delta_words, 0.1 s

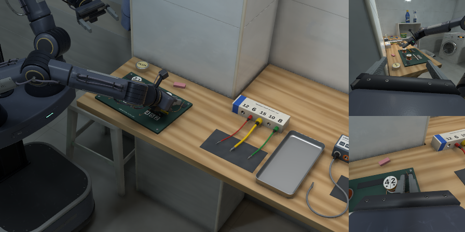R 36 1204 1429, 60 59 55, 68 -2 -73, 10. L -250 1104 1769, 58 7 -81, -81 12 -57, 110. Camera 2099, 2 67 75, 100 -3 0

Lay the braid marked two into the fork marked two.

R right 4 down 1 away 3 tipaway 0 L right 0 tipaway 0
